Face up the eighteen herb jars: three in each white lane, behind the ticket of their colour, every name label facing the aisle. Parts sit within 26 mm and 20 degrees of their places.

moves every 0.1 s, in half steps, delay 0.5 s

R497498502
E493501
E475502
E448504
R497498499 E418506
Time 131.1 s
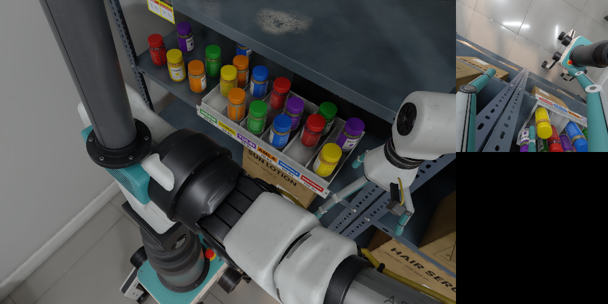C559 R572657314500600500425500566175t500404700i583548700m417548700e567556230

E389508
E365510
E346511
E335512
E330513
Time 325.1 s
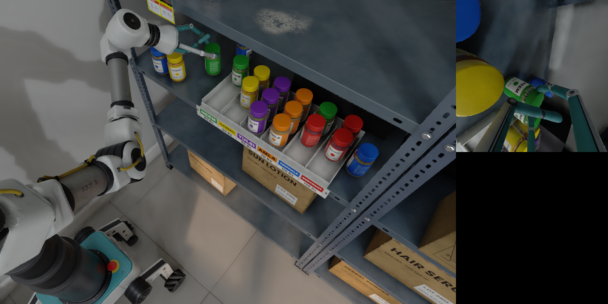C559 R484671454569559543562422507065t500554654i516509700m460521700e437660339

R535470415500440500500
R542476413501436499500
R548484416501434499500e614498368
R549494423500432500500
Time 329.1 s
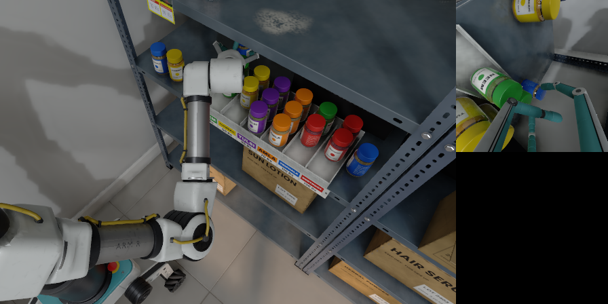C559 R506667445508554584532419549082t500554654i525514699m448530700e476663304

hold
R499498504
hold
hold
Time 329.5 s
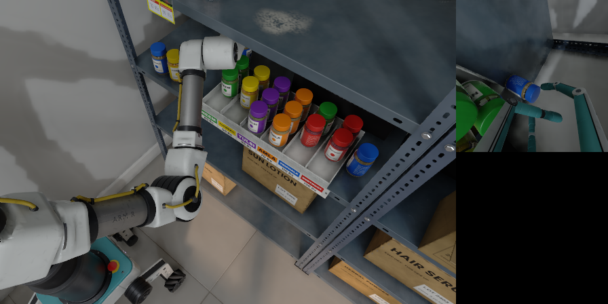C559 R510668462518555581538420546082t500554654i525514699m448530700e470658320

R499516504
R499532510500502500500
R498538511
R497528509
R497512506499500499500
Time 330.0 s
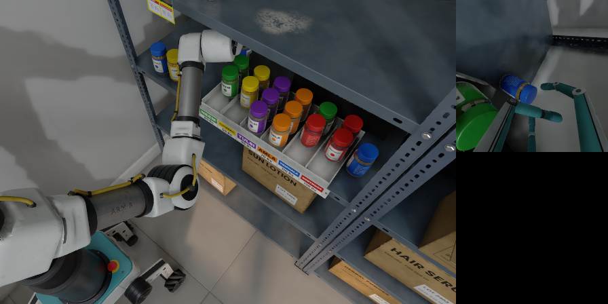C559 R511668464519555581538420546082t500554654i525514699m448530700e469656323

R499504501
hold
hold
hold
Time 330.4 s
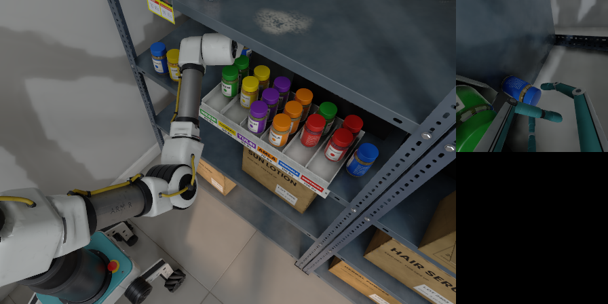C559 R511673466520556581539420546082t500554654i525514699m448530700e468657324

Ri495497501m510495500
Rm511494500
Ri494497501m511494500
Ri493496500m510494500
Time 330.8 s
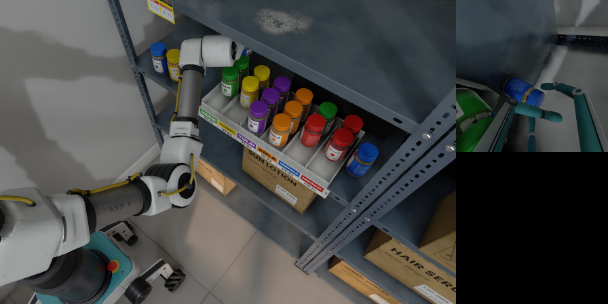C559 R511674466520556580538420546082t500554654i525514699m448530700e467657324

Ri493496499m509495500
Ri493496499m510494499
Ri491496498m511494499
Ri489496497
Ri488497496m511495498
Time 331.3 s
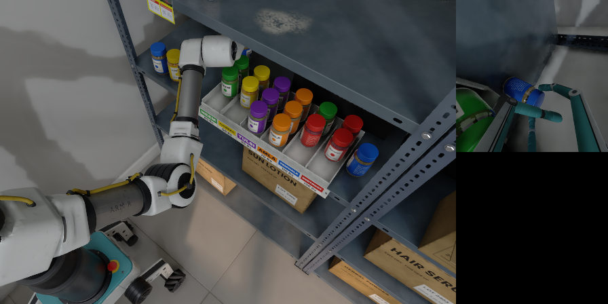C559 R511674466520556580538420546068t500554654i519511700m459524700e467657324

Ri487499496m512496498
Ri486500496
Ri486502497m513497499
hold
R497496500
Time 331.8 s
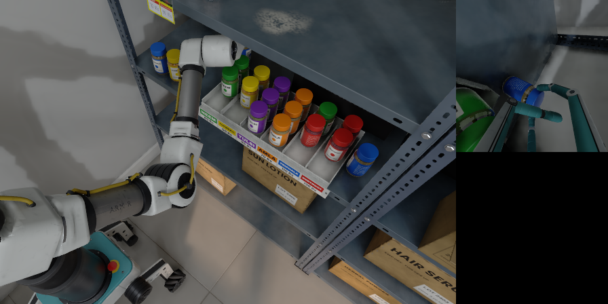C559 R511674466520556580538420546065t500554654i518508700m461521700e467657324

R497488500
R497478500
R497478500
R497482500
hold
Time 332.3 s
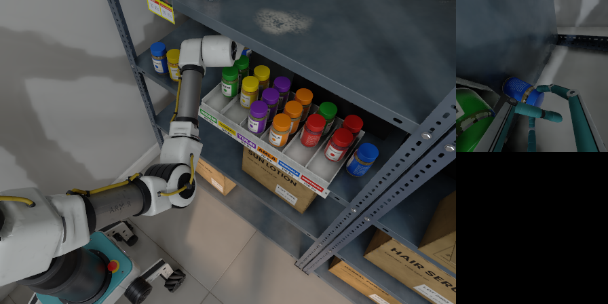C559 R511674466520556580538420546066t500554654i516509700m460523700e467657324

hold
hold
hold
hold
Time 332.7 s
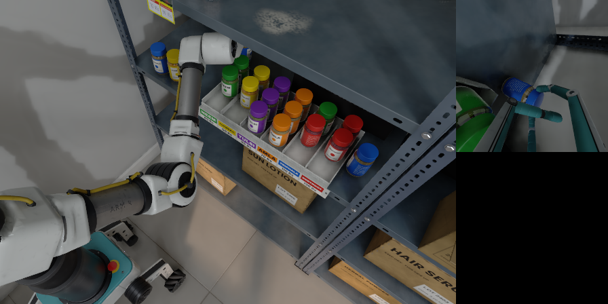C559 R511672466520556580538420546065t500554654i515509700m460523700e468656325

R484496494500508500500
R468496487500516500500
R451498479500526500500
R441498475500534500500
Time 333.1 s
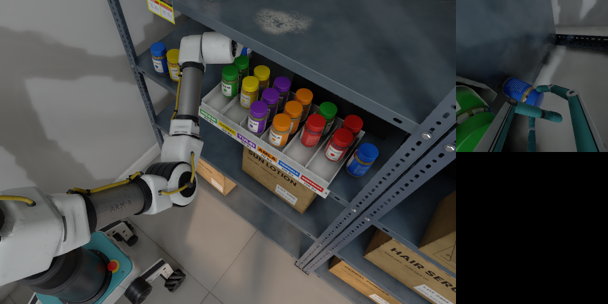C559 R511672466520556580538420546065t500554654i515509700m460523700e468656325

R432498470500542500500
R426496465501546499500
R424494462501550499500
R425492460500554497500
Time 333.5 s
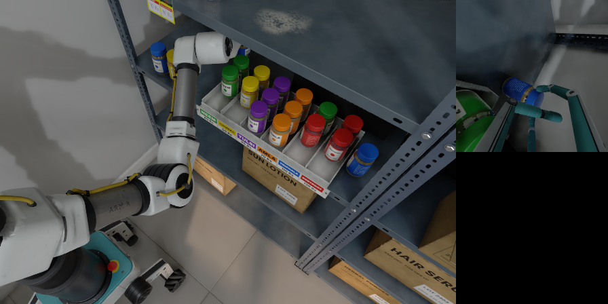C559 R507671464526556578542420543065t500554654i515509700m460523700e464660325

R428492460499556499500
R431494463499554499500e421496533
R436498466500552500500e445488530
R445500468501548499500e469482531
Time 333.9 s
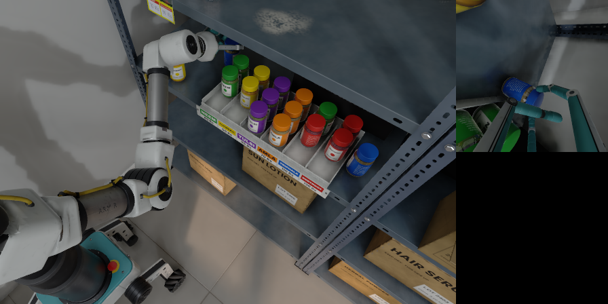C559 R497672458545556569552420531065t500554654i515509700m460523700e448667326

R458506475500542497500e487478529
R468508481500534497500e498478528
R480510489500524500500e499482521
R487510493499514501500
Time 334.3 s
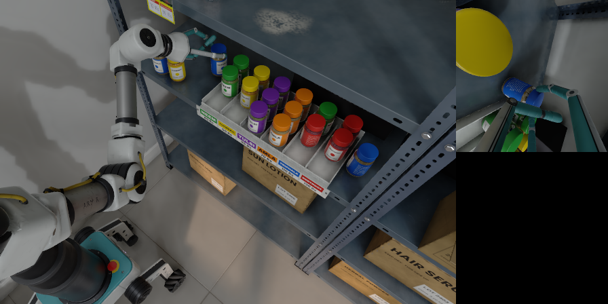C559 R486671451565556551559420513065t500554654i515509700m460523700e434667331

hold
hold
hold
hold
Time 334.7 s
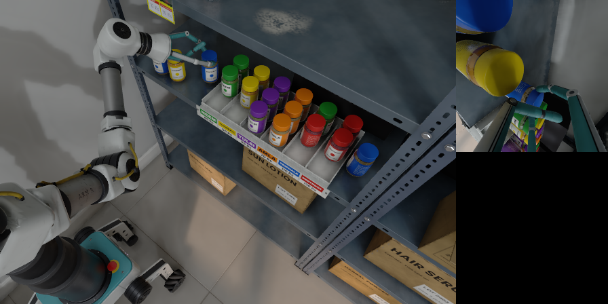C559 R481673446575556536560420499065t500554654i515508700m460523700e432664336

Ri506503499m489506500
Ri504503499
Ri504502498m489506500
Ri507504500m491505499
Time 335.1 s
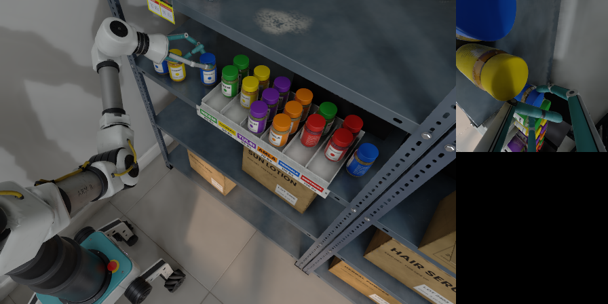C559 R481674446575556534560420498065t500554654i515509700m460523700e432664337

Ri507504501m497502499
Rm500501499
Ri502501501
hold
hold
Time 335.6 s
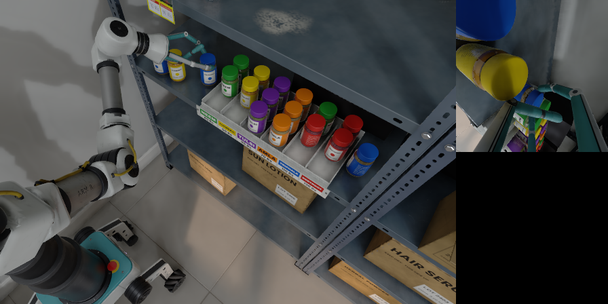C559 R481674446575556534560420499077t500554654i519511698m449529700e432664337

R484494491500492500500
R471490481500482500500
R459484473500470500500
R455480472500460500500
R454480476500450500500
R451482479499442501500e540536431
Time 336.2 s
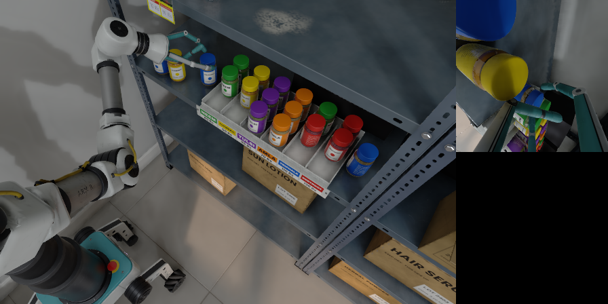C559 R481674446575556534560420499083t500554654i525515700m447531699e432664336

R451482485499436501500e553528431
R451482488499432501500e560520435
R454486493499432501500e566512441
R457488496499432501500
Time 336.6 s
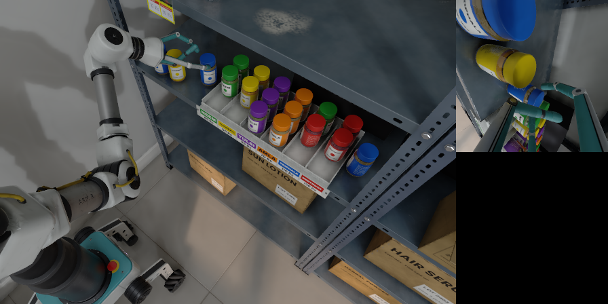C559 R474672442568557547560420510083t500554654i525515700m447531699e434671326

R460490499499436501500
R466492501499442501500
R470494503499452501500
R480494504497462500500
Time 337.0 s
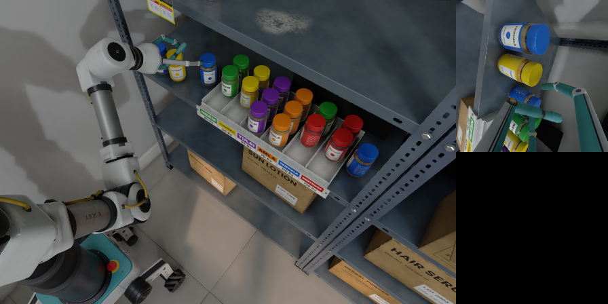C559 R464669441545557569552421532083t500554654i525515700m447531699e443675315

R487494502
R493498502500490500500
R494498500
hold
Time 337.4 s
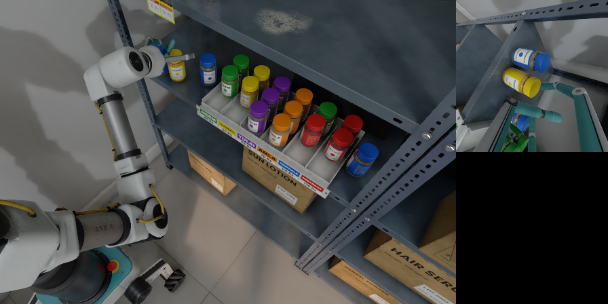C559 R456668442517558580537422550083t500554654i525515700m447531699e454674308

hold
R497518506
R498534511499498499500
R499540513
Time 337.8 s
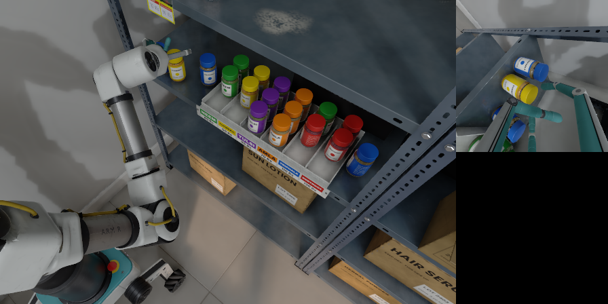C559 R453667443506559581530422555083t500554654i525515700m447531699e458673307

R499528510
R499516504
hold
hold
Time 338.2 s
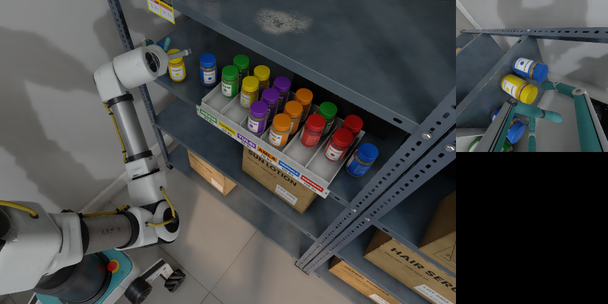C559 R453669443506559581530422555083t500554654i525515700m447531699e457673307

hold
Ri494496500m510494500
Ri494497501m511493500
Ri494497500m511493500
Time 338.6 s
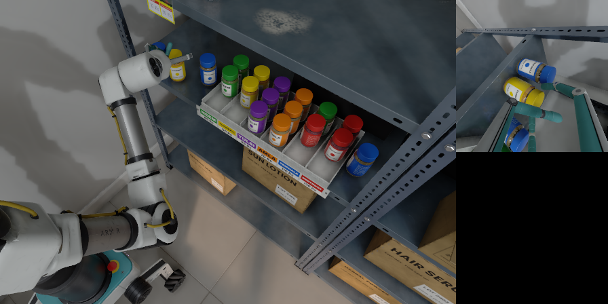C559 R454674445505559581529422555083t500554654i525515700m447531699e457674306

Ri493496500m509495500
Ri494496499m509495500
Ri494496500m509495500
Ri492496499m510495499
Ri490497498m511495499
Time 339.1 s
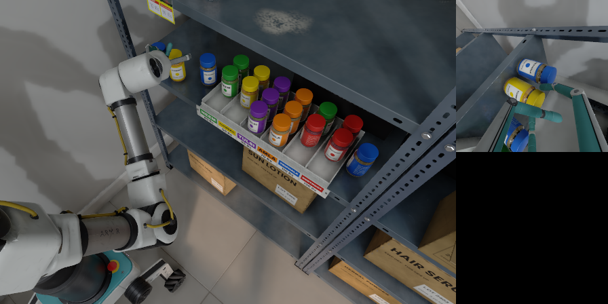C559 R454674445505559581529422555072t500554654i520512700m457525699e456674306

Ri487497496m512495498
Ri487499496
Ri486500496m512496498
Ri485501496
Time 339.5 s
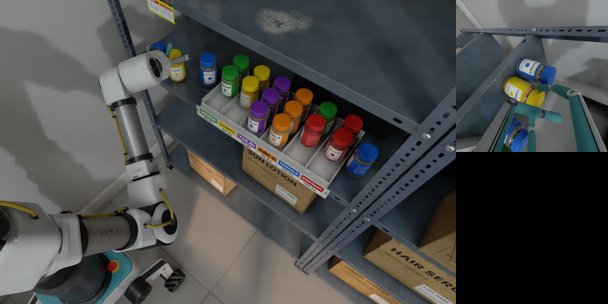C559 R454674445505559581529422555066t500554654i518509701m461522700e457674306

hold
R497496500
R497488500
R497478500
R497478500
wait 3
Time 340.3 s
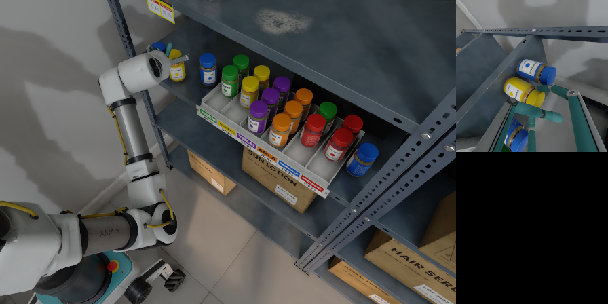C559 R453674445505559581529422555066t500554654i516509700m460522700e457674306

hold
R499494483500504500500
R502492466500508500500
R506490446500512500500
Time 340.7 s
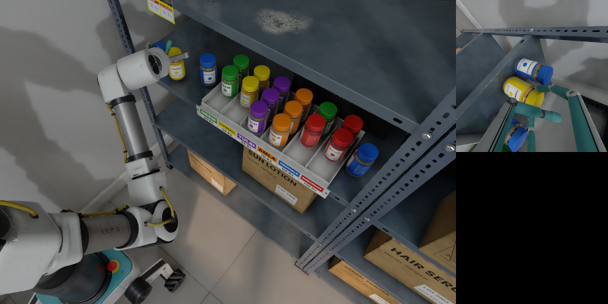C559 R453672445505559580529422555065t500554654i516509700m460521700e457673307

R509486432500516500500
R515484419499520499500
R519482412499524499500
R526480407499526499500e494518448
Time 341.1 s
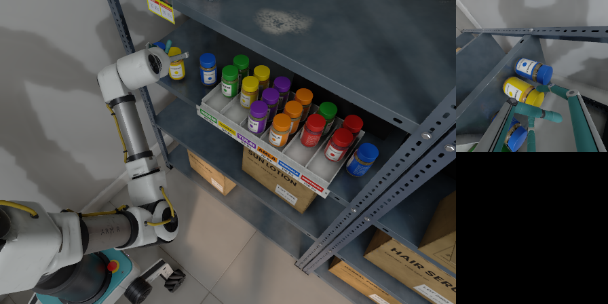C559 R454671443506559580530422555065t500554654i516509700m460521700e457674306

R533478405500528500500e495514449
R543478406500530500500e498512452
R552478412500532500500e497510459
R564478423499534499500
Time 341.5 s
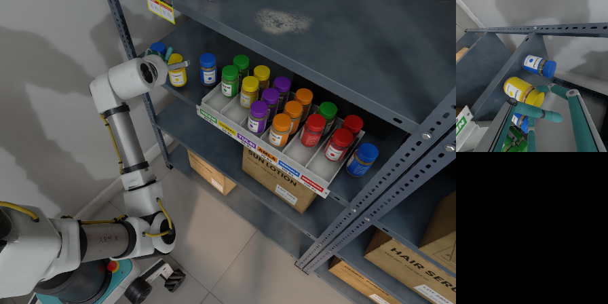C559 R456669431514559579535422552065t500554654i516509700m460521700e455678298

R571478435499534499500
R580480449499534499500
R586482460500532500500
R591486475500532500500
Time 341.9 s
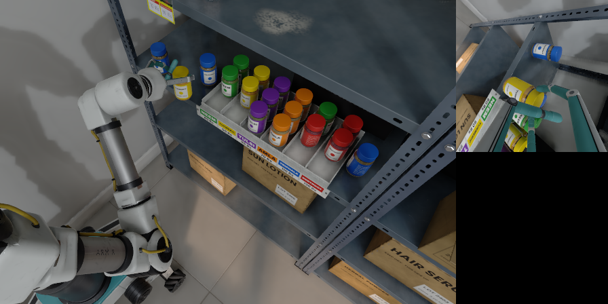C559 R464666415527559576544422545065t500554654i516509700m460521700e454680289

R592492489501532499500e518490513
R584500504500530497500e516488521
R578508513500528497500e512488525
R563516523501526499500e504492528
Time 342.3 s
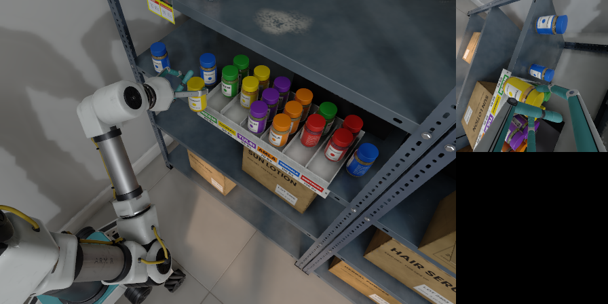C559 R478663403541560569552423536065t500554654i516509700m460521700e454680287

R551526528501524499500
R531538529501520499500
R515544522499516499500
R502540513500512500500
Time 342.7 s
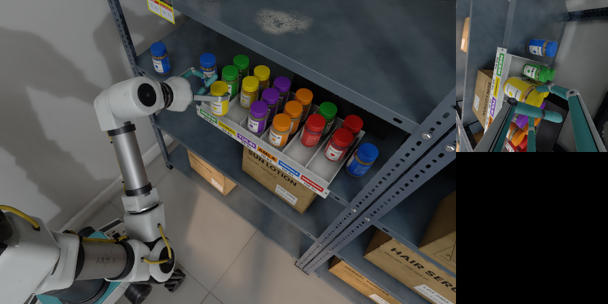C559 R494662401553560560558422526065t500554654i516509700m460521700e456679290

R495528506
R494516500
hold
hold
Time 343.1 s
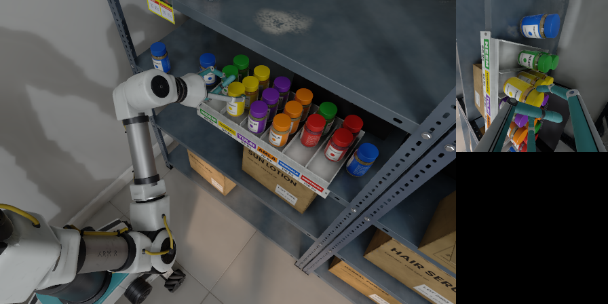C559 R504668405561559552560422517065t500554654i516509700m460521700e455679295

hold
Ri506503500m489506500
Ri505503499
Rm489506500
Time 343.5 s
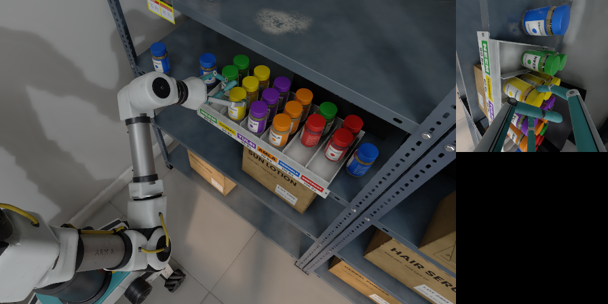C559 R504673406563559550561422515065t500554654i516509700m460521700e453679294

Ri507504500m491505500
Ri505503500m497503500
Rm500502500
hold
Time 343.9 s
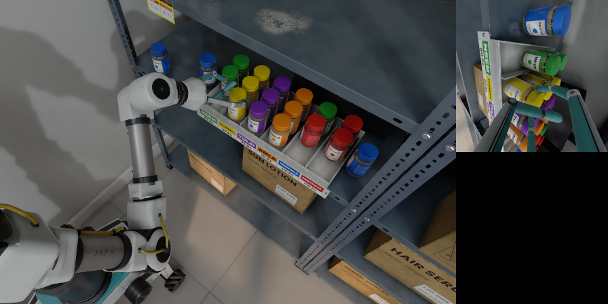C559 R504673406563559550561422515073t500554654i519511700m453525700e453679294

hold
hold
R496482504500508500500
R497468506499516501500
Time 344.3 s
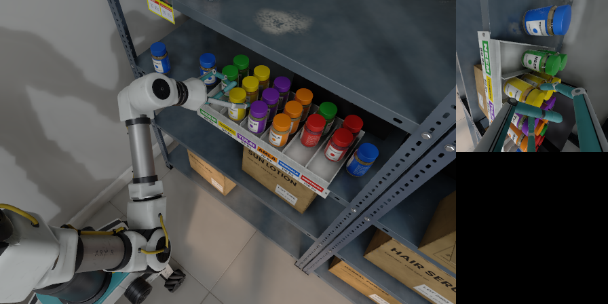C559 R504673406563559550561422515083t500554654i525515699m447530700e453679294

R513458501497524503500
R535460492496528504500
R566466476496528504500e524474542
R591474464496528507500e536472528
R611482453496528507500e544472514
R624488449496528507500e548472507
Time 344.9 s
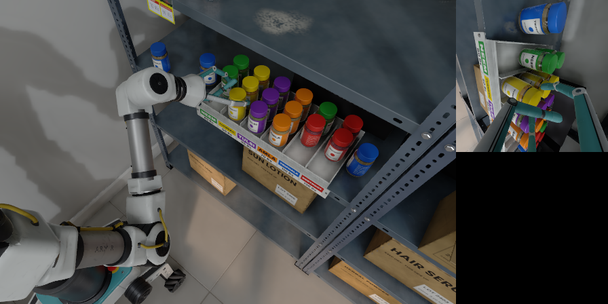C559 R505669406566560545563423511083t500554654i525515699m447530700e452678300

R631494444496526507500e552472499
R631500444497524509500e552472497
R625502444499520507500e549474494
R613504449497518506500e545474493
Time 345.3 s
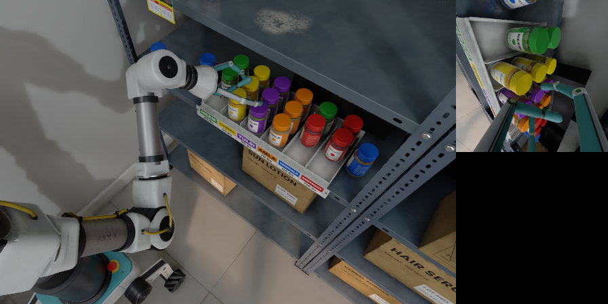C559 R519665400570564532567426502083t500554654i525515699m447530700e457674306

R592502457499514504500
R568500468500512503500
R539500482
hold
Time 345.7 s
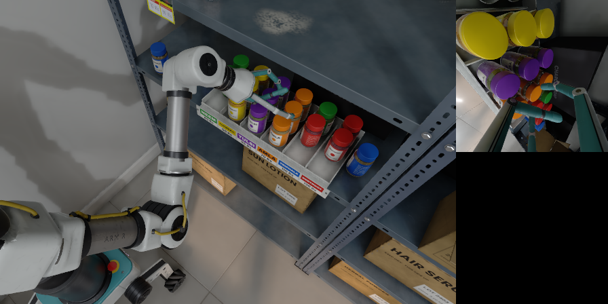C559 R542666389571568520570429493083t500554654i525515699m447530700e465669306

hold
hold
hold
hold
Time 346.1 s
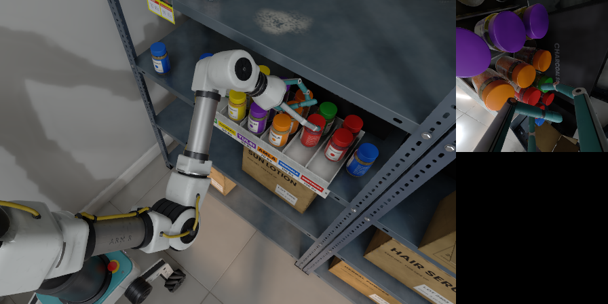C559 R556666382570570514571431488083t500554654i525515699m447530700e470666305

R503514500499500499500
R507530501
R507536501
R504526501
R501512501
hold
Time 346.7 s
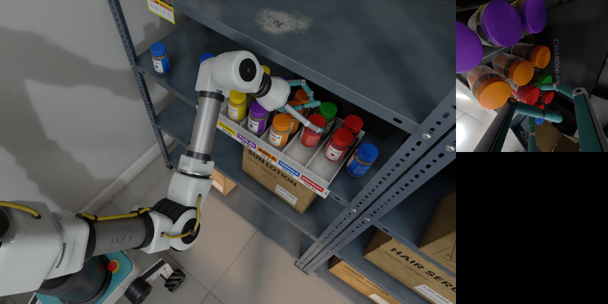C559 R557667382570570514571431487083t500554654i525515699m447530700e470666305

R499500499
hold
hold
Ri495497501m510494500
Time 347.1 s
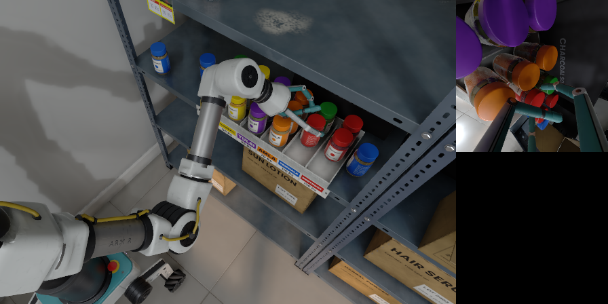C559 R558672383571569514571430488083t500554654i525515699m447530700e470667304

Rm511494500
Ri494497501m511494500
Ri493496500m510494500
Ri493496499m509495500
Rm510494499
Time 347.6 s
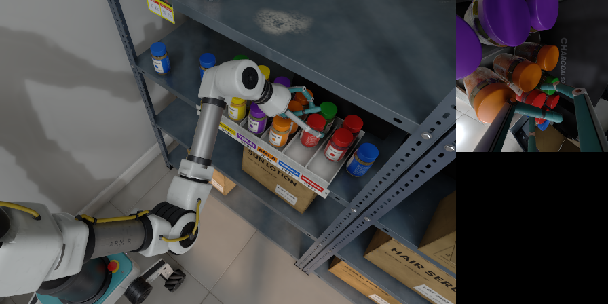C559 R559673382571570514571430488081t500554654i524514699m449529700e469667304

Ri491495498m511494499
Ri489496497m511494498
Ri487497496m512495498
Ri486500496
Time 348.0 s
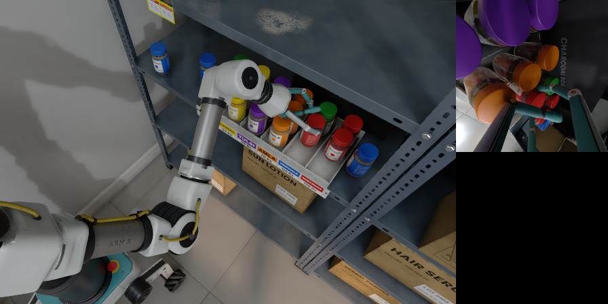C559 R559673382571569514571430488067t500554654i518510701m461522700e470667304

Ri485501496m513497498
hold
hold
R497488500
R497478500
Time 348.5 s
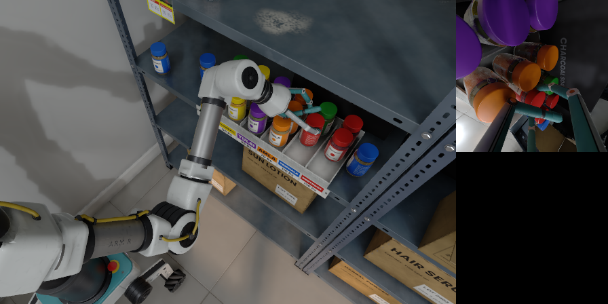C559 R559673383571569514571430488065t500554654i517508700m462521700e470667304

R497476500
hold
hold
hold
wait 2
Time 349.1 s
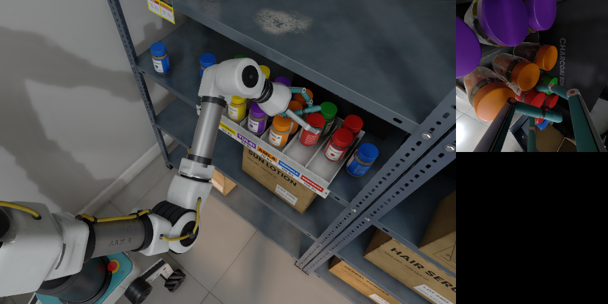C559 R558671383570570514571431488065t500554654i517508700m461522700e470667304

hold
R497494500
hold
R497494500
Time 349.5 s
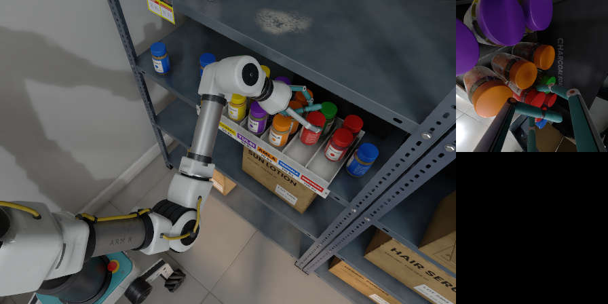C559 R558670383570570514571431488065t500554654i517508700m461522700e470666305

hold
hold
R495488490499490499500
R491480481500478497500
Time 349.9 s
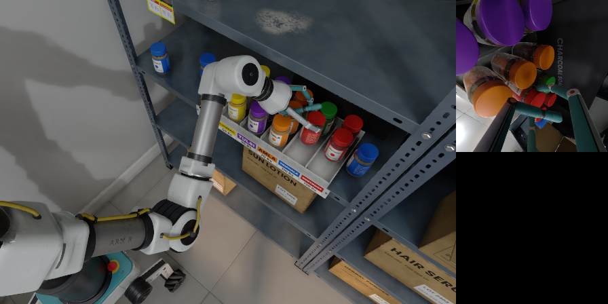C559 R559670383570570514571431488065t500554654i517508700m461522700e470666305

R486474468501464499500e517514429
R483470460501456499500e521514410
R481468453501446499500
R484468447501440499500
